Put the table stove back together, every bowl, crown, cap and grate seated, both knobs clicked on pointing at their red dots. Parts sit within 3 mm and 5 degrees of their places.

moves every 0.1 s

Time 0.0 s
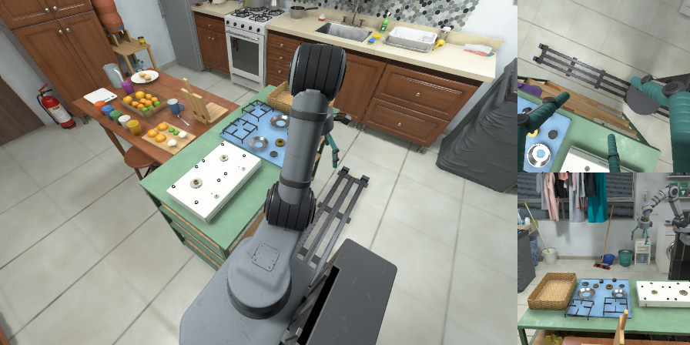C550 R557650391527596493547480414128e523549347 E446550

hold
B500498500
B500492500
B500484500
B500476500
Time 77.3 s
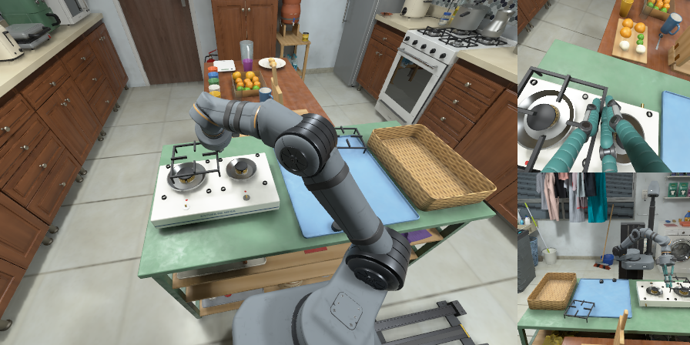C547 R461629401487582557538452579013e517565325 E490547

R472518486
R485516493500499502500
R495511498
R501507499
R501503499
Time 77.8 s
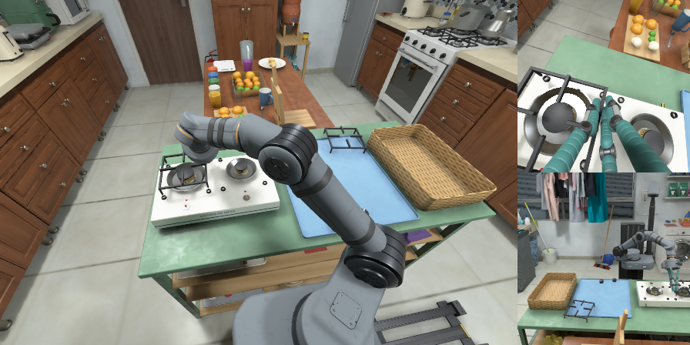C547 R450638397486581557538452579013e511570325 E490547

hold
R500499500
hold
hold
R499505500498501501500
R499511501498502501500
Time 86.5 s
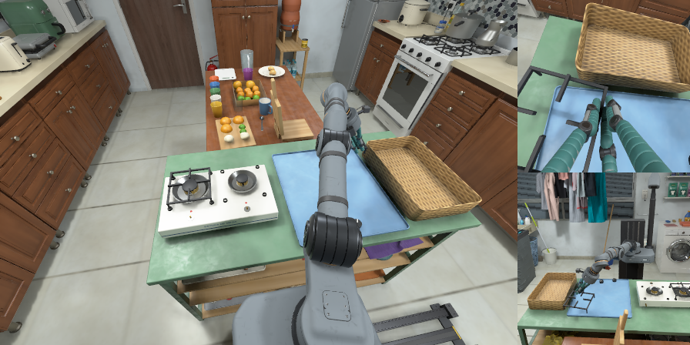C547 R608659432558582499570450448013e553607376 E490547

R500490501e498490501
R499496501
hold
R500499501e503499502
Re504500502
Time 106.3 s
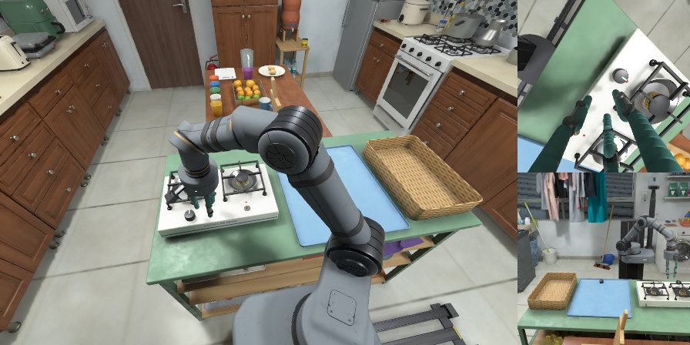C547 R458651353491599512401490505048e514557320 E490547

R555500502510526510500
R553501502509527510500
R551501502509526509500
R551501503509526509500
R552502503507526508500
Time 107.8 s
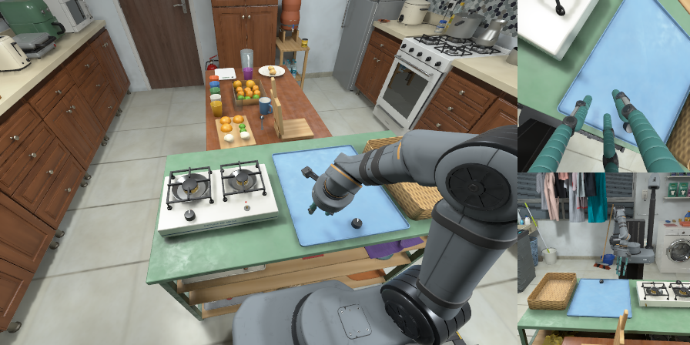C547 R549656354505594534508466594048e565546292 E490547

R560508499486530507500
R561510499486528506500
R559512499486523506500
R550516499489518505500
R539518500492513503500
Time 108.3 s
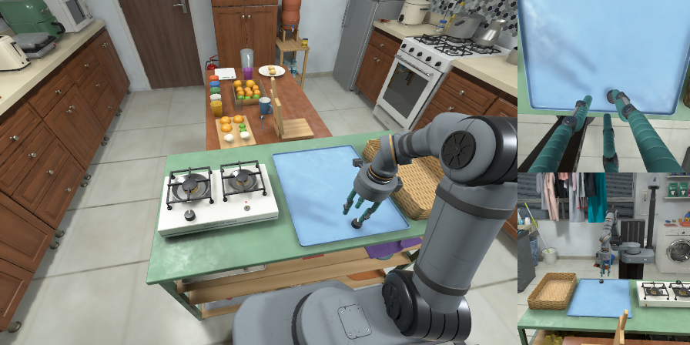C547 R581662353502600506556494583048e576551305 E490547

R521516500496506501500
R507513500499502499500
R501509500
R500505500500500499500
hold
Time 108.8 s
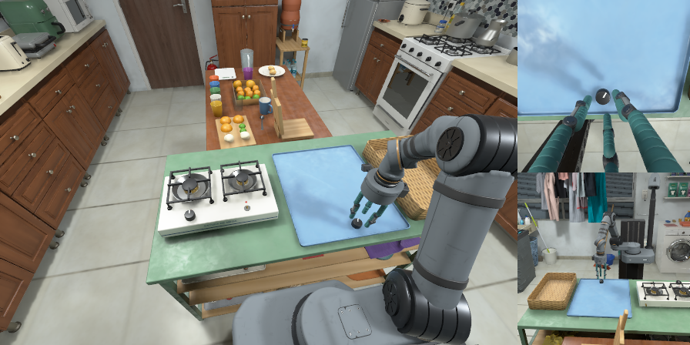C547 R589669353500600500563500577048e580554311 E490547

R500500501
hold
hold
R499503500
R499507499
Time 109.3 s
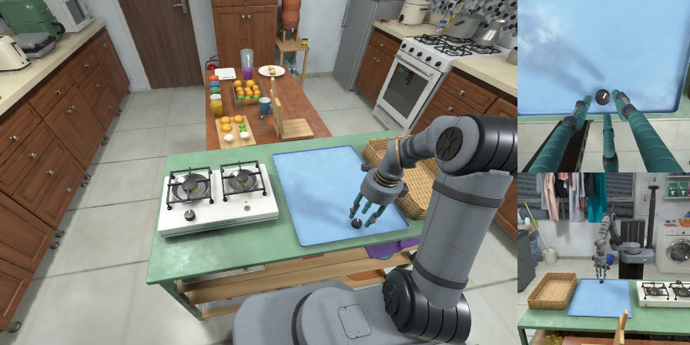C547 R589670353500600500563500577048e580555312 E490547

R499510499
R499512499
R499512500
R500510500501500500476
R500507500
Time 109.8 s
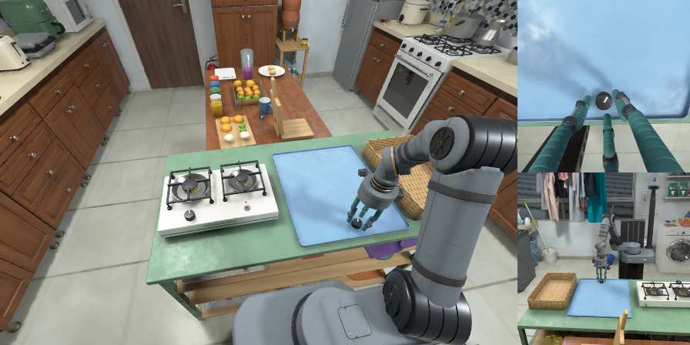C547 R589675352500600500563500577047e580557315 E490547

R500504500
hold
hold
hold
hold
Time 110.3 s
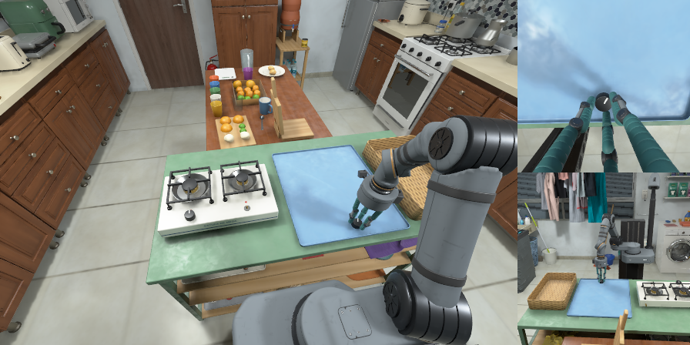C547 R589676353500600500563500577034e581557315 E490547

hold
R500495500
R498489500
R491481501500499500500
R481476501499497500500e489492486
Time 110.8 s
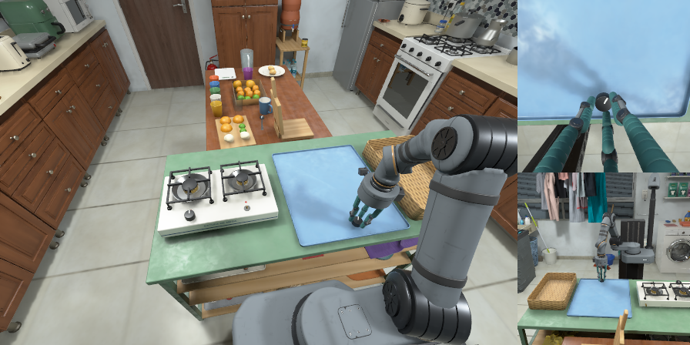C547 R587672353500600501563499578034e579555313 E490547

R464475503499495500500e481490488
R450477503500494500500
R442480505499492500500
R440483504499491501500
R440485504499490501500
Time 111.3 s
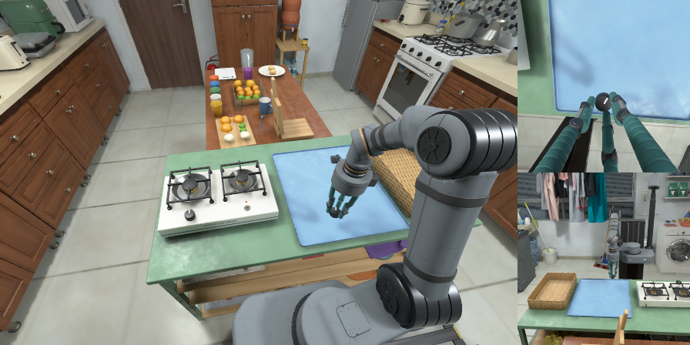C547 R562660355501600500553499585034e567550308 E490547

R439486504500490501500
R438487505500490501500
R439488505499490501500
R439488505499490501500
R438488504500490501500
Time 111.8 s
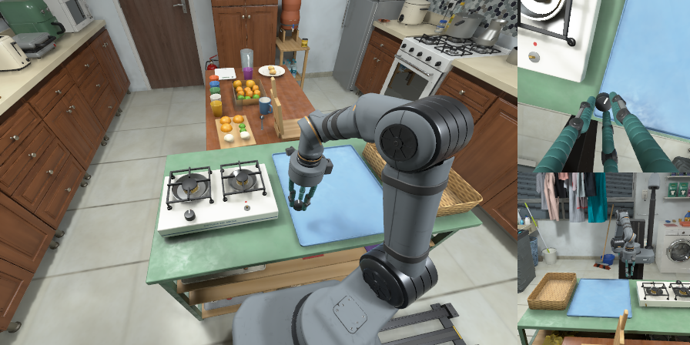C547 R528653358500600500536500593034e552549313 E490547

R438490504500491500500
R438491505500491500500
R440494505500491501500e466509516
R444497504500491501500e467510514
R455503503501493501500e471511512
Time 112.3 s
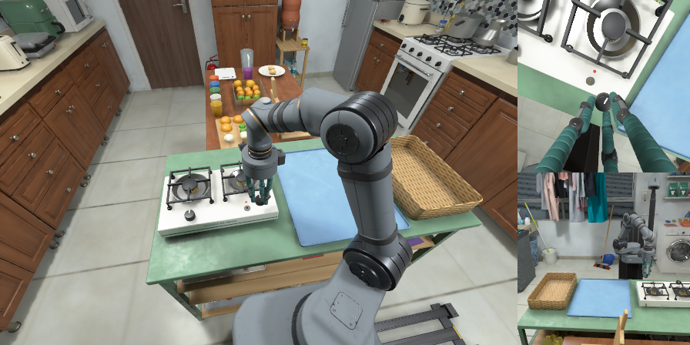C547 R496649360501600499519501598034e534553322 E490547

R468510503501496501500
R483513502500498501500
R495511501500499501500
R501507500
R502504500
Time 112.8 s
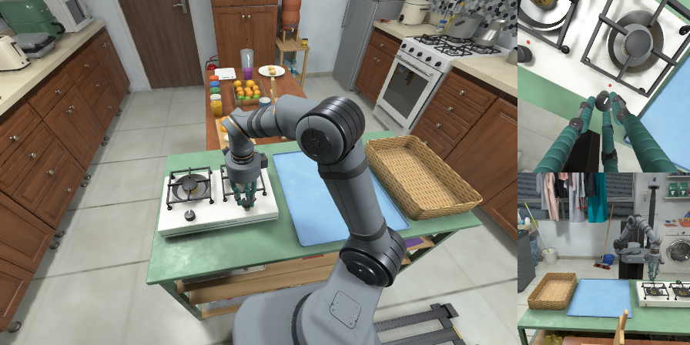C547 R487654361500600500515500599034e527556325 E490547

R501502500
R500501500
hold
hold
R500501501
R500503502
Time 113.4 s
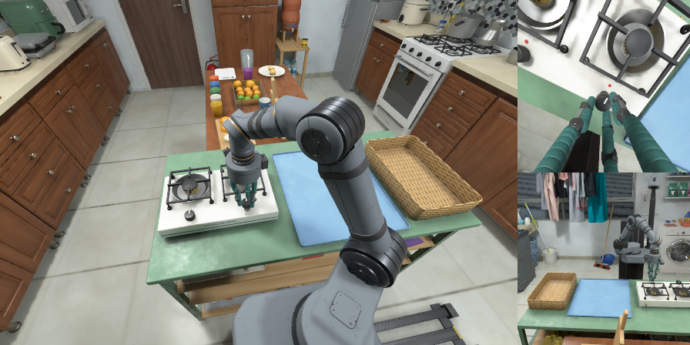C547 R487655361500600500515500599034e527557325 E490547

R500505502
R500506501501500501500
R500507500
R500507499
R500507500
